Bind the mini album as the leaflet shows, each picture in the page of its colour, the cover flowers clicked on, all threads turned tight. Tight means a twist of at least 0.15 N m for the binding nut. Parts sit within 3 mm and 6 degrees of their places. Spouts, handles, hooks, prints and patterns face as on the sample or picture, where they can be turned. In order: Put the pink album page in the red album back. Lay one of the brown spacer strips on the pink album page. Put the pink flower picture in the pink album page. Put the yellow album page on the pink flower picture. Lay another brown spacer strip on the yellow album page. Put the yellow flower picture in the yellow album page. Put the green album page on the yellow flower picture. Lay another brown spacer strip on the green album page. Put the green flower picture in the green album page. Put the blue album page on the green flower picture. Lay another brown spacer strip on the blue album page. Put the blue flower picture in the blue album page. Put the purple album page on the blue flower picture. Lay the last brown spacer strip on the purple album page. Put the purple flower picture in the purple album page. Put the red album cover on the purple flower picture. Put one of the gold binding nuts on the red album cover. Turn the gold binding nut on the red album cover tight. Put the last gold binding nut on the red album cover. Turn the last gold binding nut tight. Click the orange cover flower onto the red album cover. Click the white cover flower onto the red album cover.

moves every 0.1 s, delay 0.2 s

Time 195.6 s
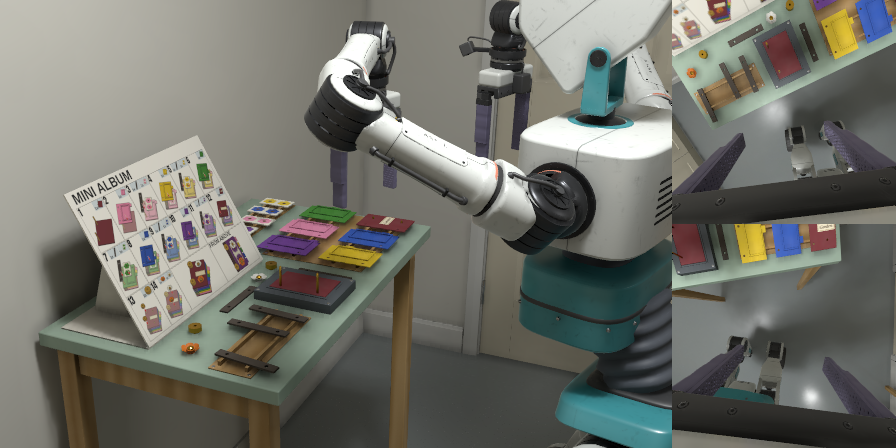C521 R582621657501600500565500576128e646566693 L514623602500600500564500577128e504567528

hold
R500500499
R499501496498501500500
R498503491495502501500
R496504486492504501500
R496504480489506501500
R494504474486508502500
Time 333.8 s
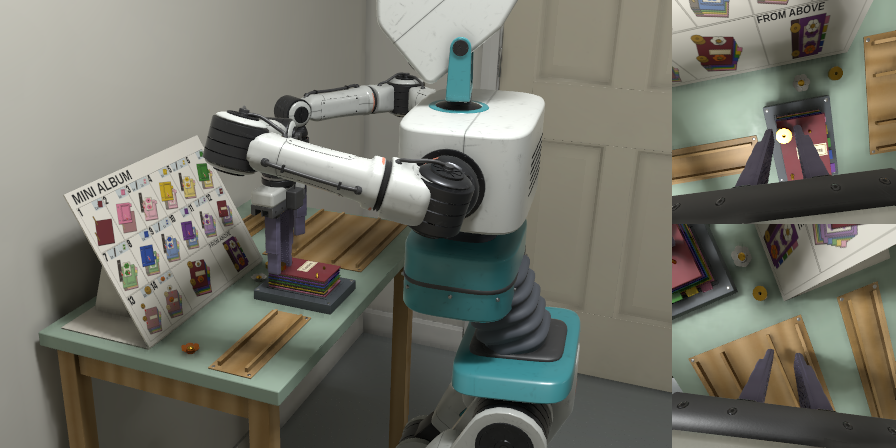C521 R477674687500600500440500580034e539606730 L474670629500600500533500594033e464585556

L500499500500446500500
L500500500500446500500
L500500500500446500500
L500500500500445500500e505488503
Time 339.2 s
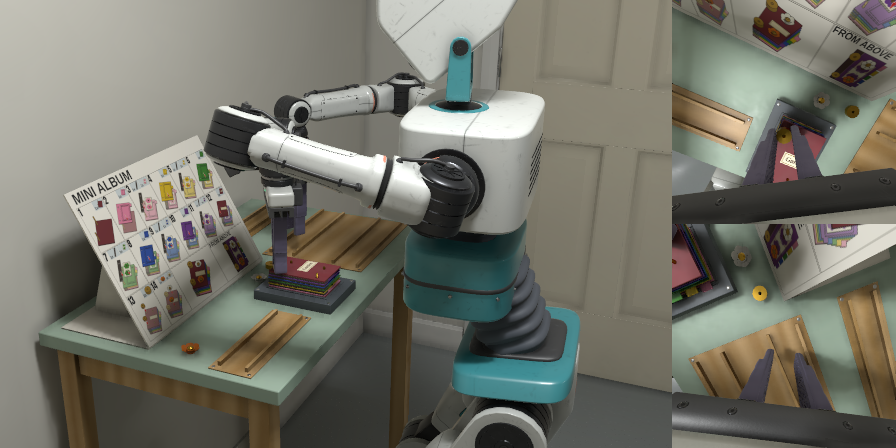C521 R477674687500600500440500580034e539606730 L474670629500600500493500600023e465584557

L500500500500552500500
L500500500500552500500e499505499
L500500500500553500500
L500500500500549500500
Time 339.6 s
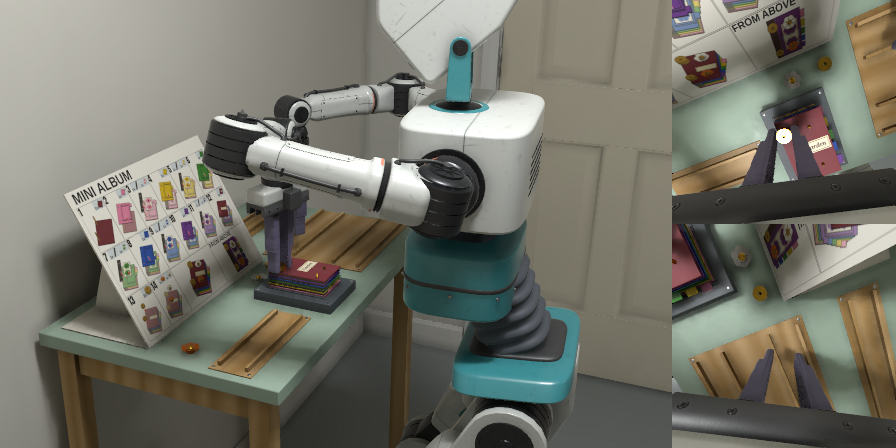C521 R477674687500600500440500580034e539606730 L474670629500600500567500574023e464587556

L500500500500530500500
L500500500500510500500
L500500500500502500500
hold
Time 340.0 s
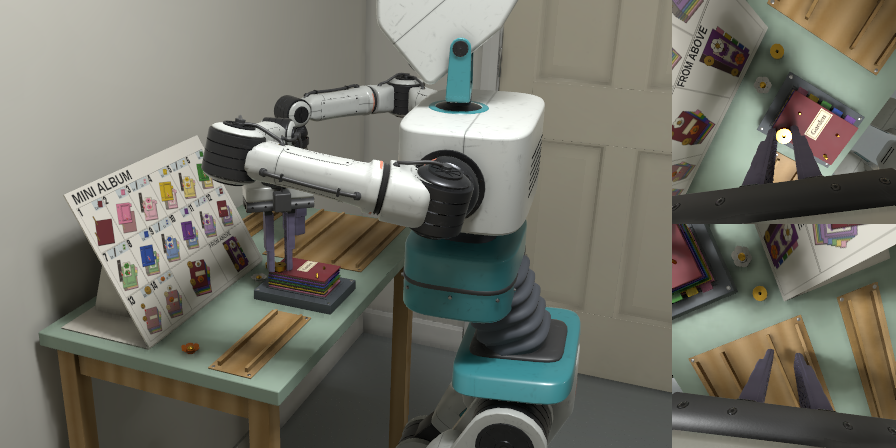C521 R477673687500600500440500580034e539607730 L474670629500600500597500526023e463590556

hold
L500500500500500500510
hold
hold
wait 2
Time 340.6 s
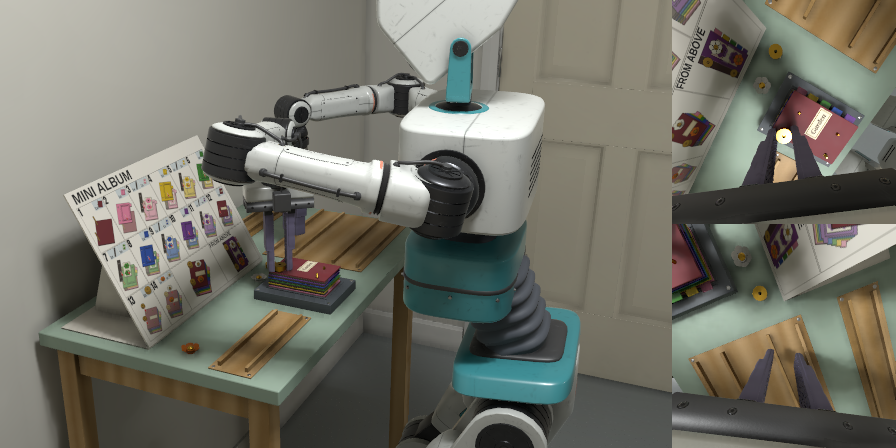C521 R477674687500600500440500580034e539607730 L474670629500600500597500525025e463590556

hold
L500500500500496500500
L500500500500477500500e501495500
L500500500500457500500
L501500500500449500500
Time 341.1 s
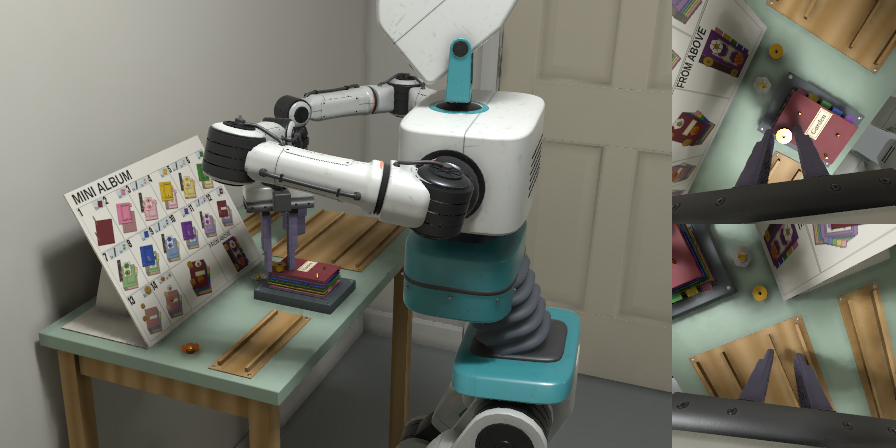C521 R477674687500600500440500580034e539607730 L474670629500600500596500528033e463590556

L500500500500447500500e502492501
L500500500500447500500
L500500500500451500500
L500500500500469500500
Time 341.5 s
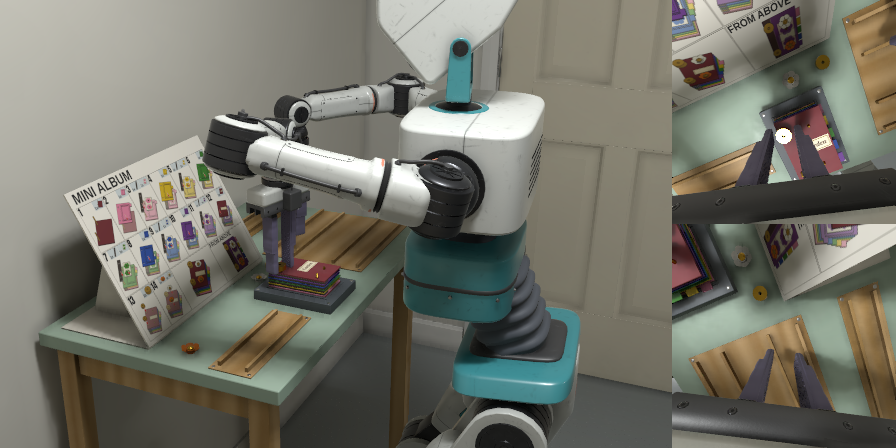C521 R477674687500600500440500580034e539607730 L474670629500600500554500584033e464587556

hold
hold
L500500500501500500480
hold
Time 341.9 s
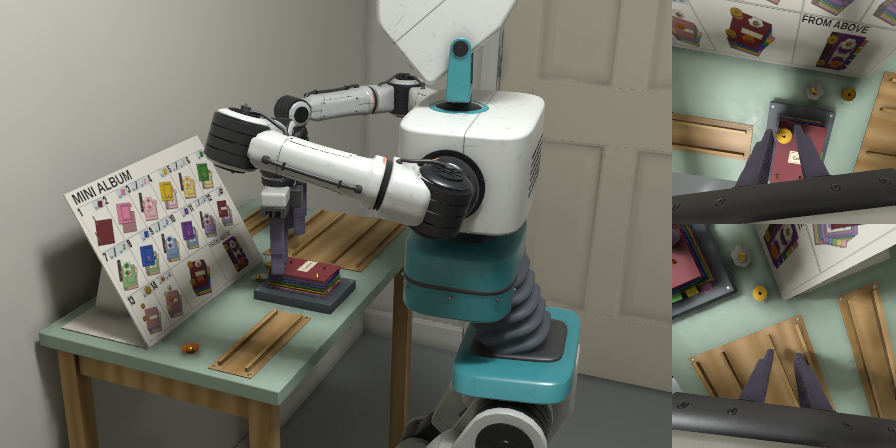C521 R477674687500600500440500580034e539607730 L474670629500600499509501600033e465585557

hold
hold
hold
hold
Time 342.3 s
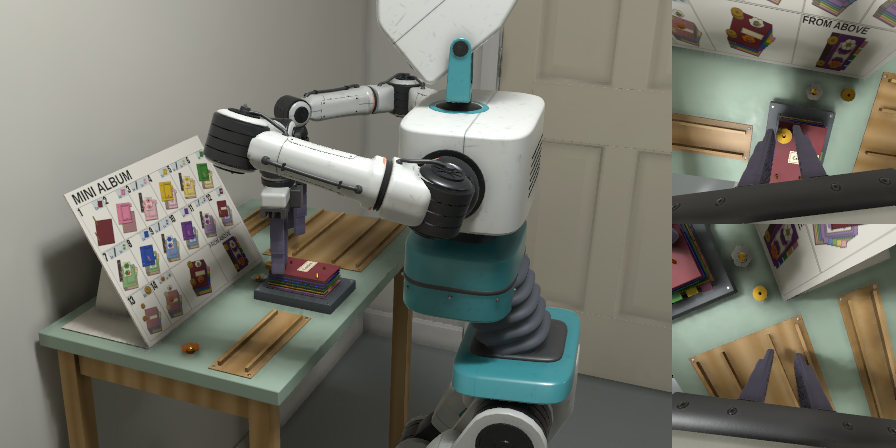C521 R477674687500600500440500580034e539607730 L474670629500600500509500600024e465585556

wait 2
L500500500499523500500
L500500500499546500500e499504501
L500501500500552500500
L500501500500553500500
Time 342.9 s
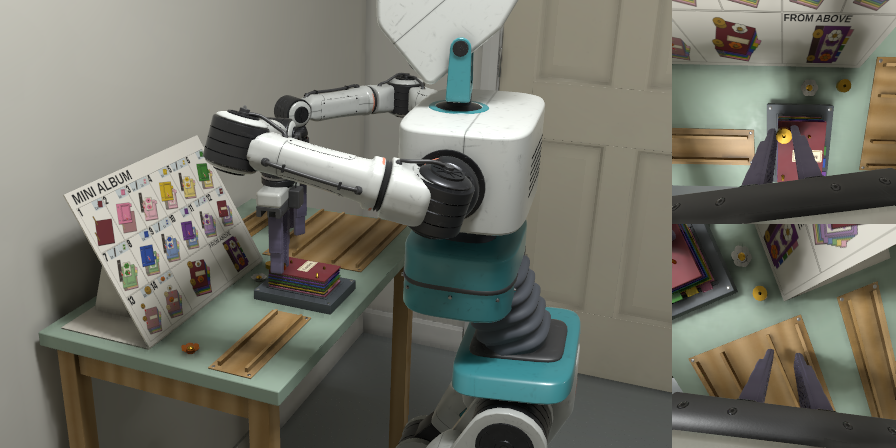C521 R477674687500600500440500580034e539607730 L474670629500600500533500595024e464586556

L500500500499553500500
L500500500499549500500
L500501500500531500500e500500500
hold
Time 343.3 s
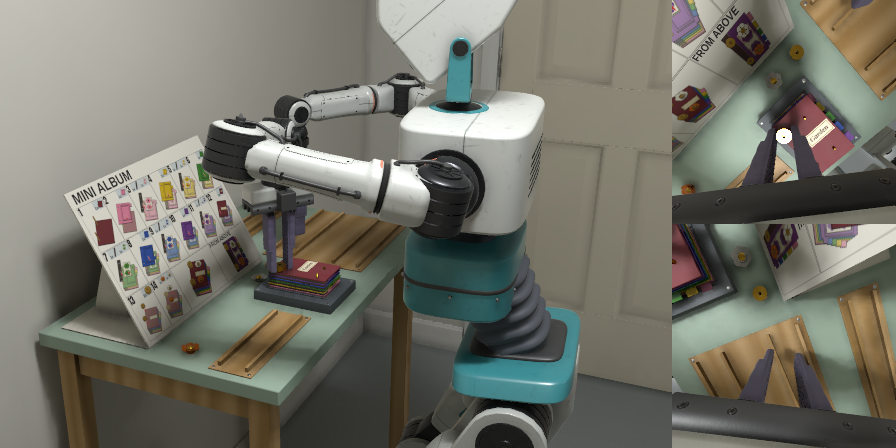C521 R477674687500600500440500580034e539607730 L474670629500600500590500543024e464589556

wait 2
L500500499500500500510
L500500499500500500509
hold
L500500500
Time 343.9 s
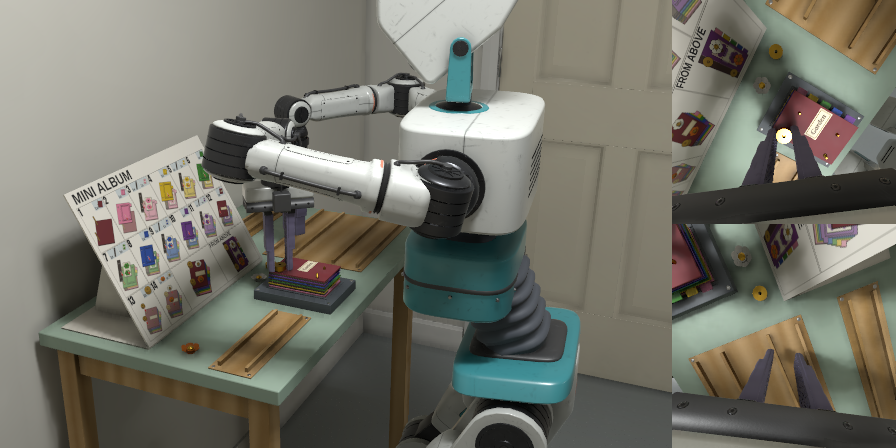C521 R477674687500600500440500580034e540607730 L474670629500600500597500526024e464589555

hold
hold
L500500500500488500500
L500500500500467500500
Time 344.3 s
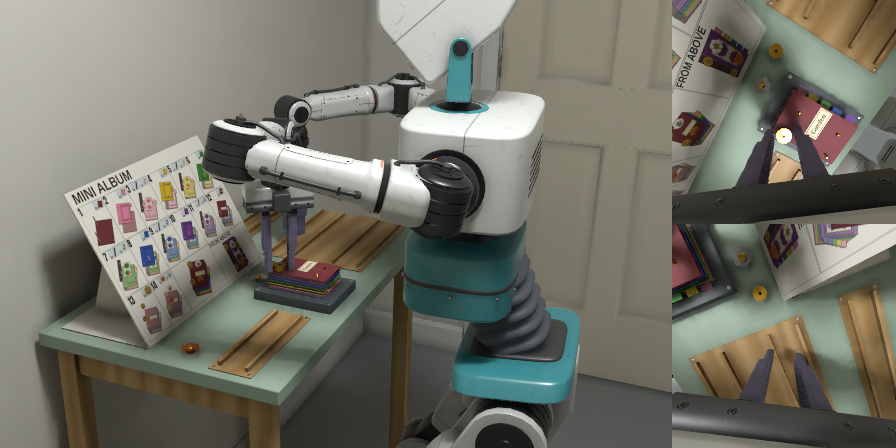C521 R477674687500600500440500580034e539607730 L474670629500600500597500526033e464589555

L500500500500453500500
L500500500500449500500
L500500500500448500500
L500500500500447500500e503490504
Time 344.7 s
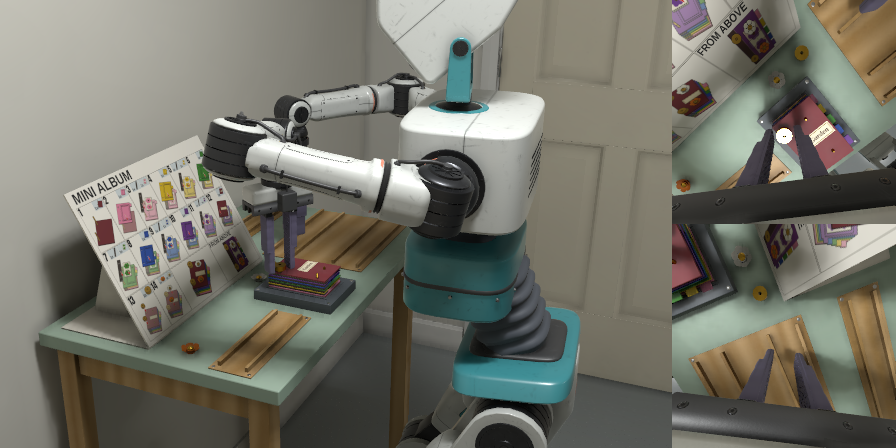C521 R477674687500600500440500580034e539607730 L474670629500600500577500564033e464588556

L500500500500447500500
L500500501500448500500
L500500500500448500500
L500500500500448500500
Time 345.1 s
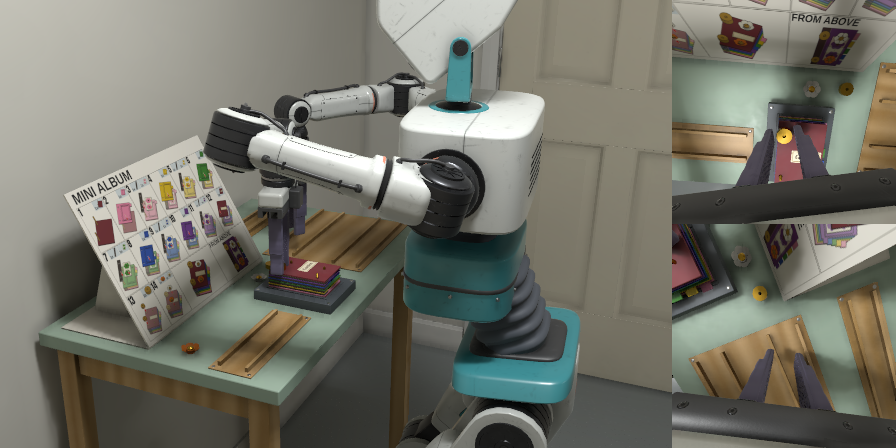C521 R477673687500600500440500580034e539606730 L474670629500600500507500600033e465584556

L500500500500448500500e503491502
L500500500500448500500
L500499500501448500500
L500500500501447500500e505488502
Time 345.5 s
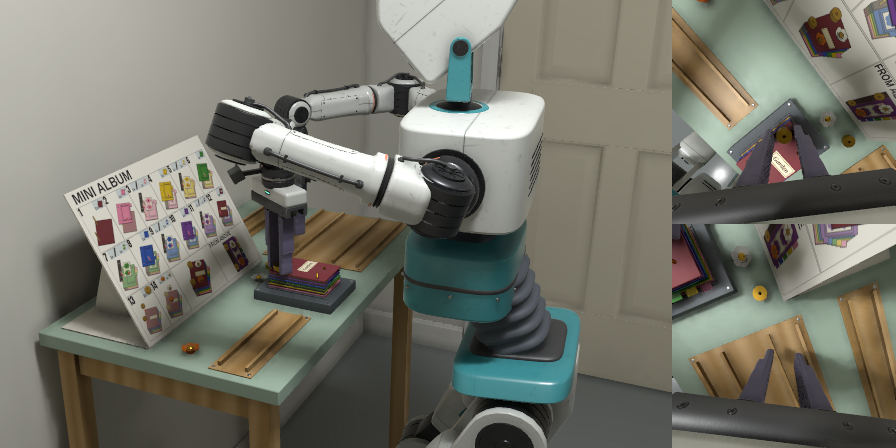C521 R477674687500600500440500580034e539606730 L474670629500600500434500575033e466581557

L500500500500447500500
L500500500500448500500
L500500500500448500500
L500500500500448500500e506488505
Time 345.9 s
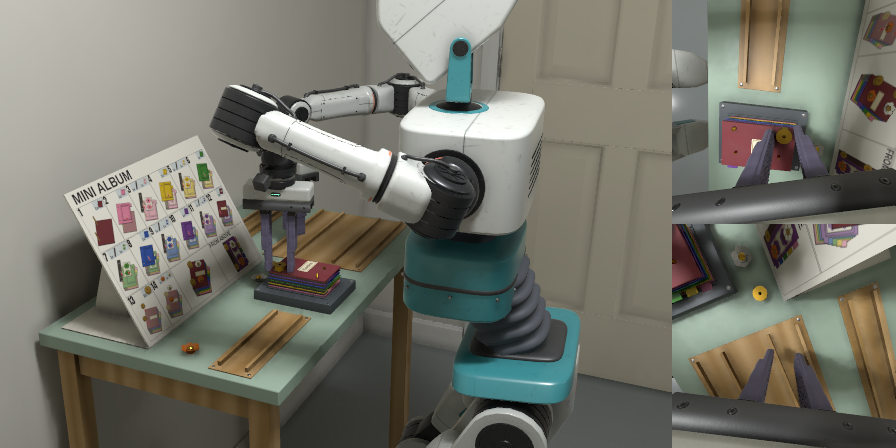C521 R477674687500600500440500580034e539607730 L474670629500600500400500504033e468577559

L500500500500448500500
L500500500500448500500
L500500500500460500500
L500500500500481500500
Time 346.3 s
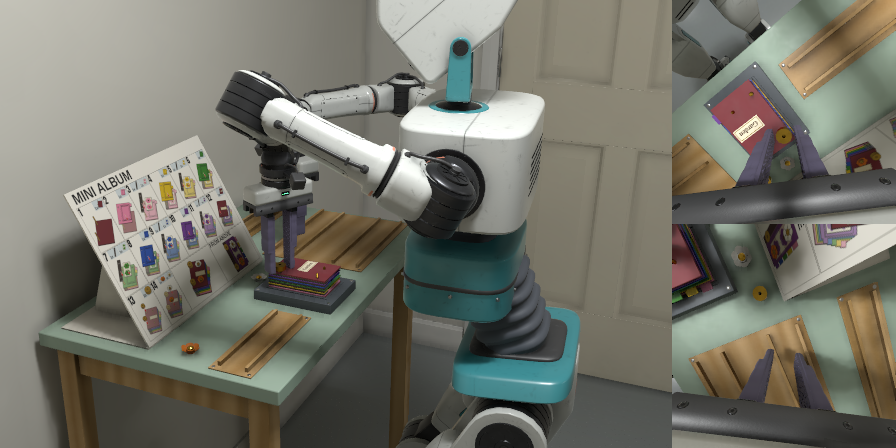C521 R477673687500600500440500580034e539606730 L474670629500600500428500431033e470572561

hold
L500500500
L500500500500500500481
hold
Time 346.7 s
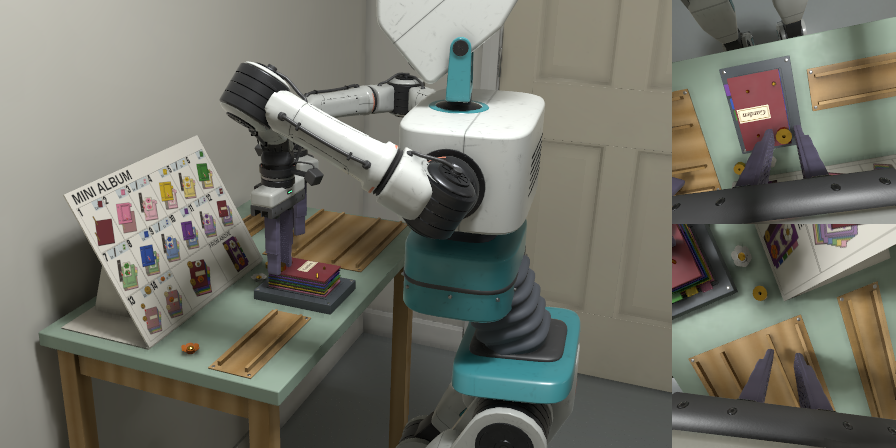C521 R477674687500600500440500580034e539606730 L474670629500600500457500410033e471570562

hold
hold
hold
hold
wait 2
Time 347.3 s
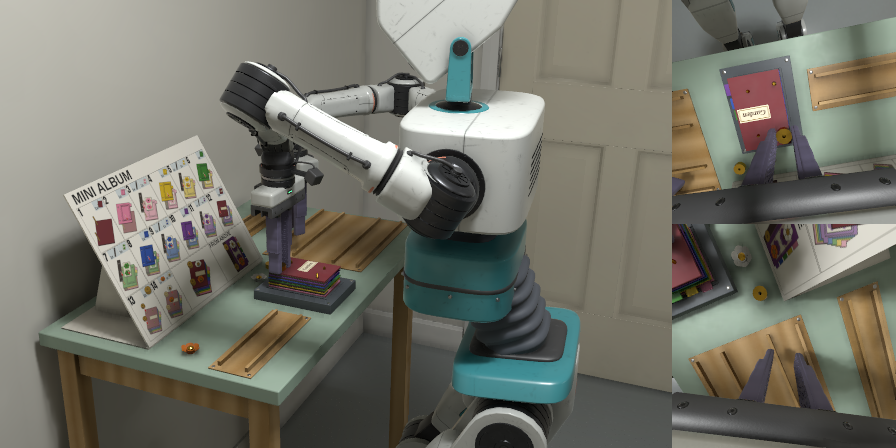C521 R477674687500600500440500580034e539606730 L474670629500600500458500409024e471570562

L500500500500523500500
L500500500500545500500e495508495
L500500500500552500500
L500500500500552500500
L500500499500553500500
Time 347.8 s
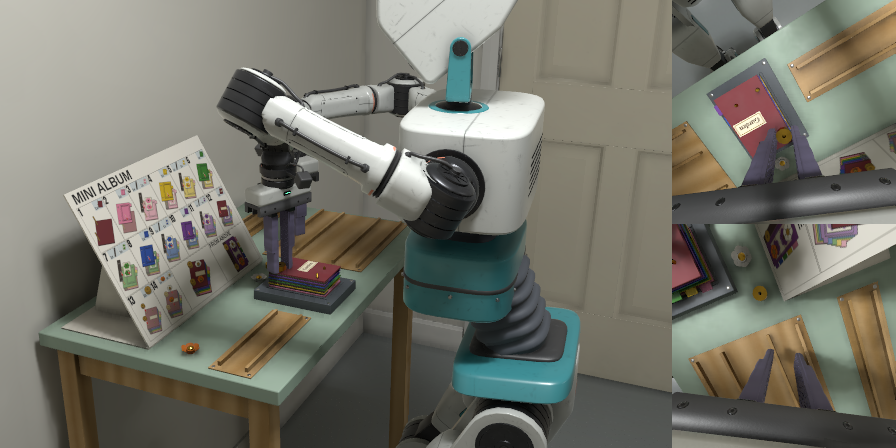C521 R477674687500600500440500580034e540607730 L474670629500600500423500436024e470571561

L500500499500551500500
L500500500500537500500
L500500500500524500500e499502499
L500500500500519500500
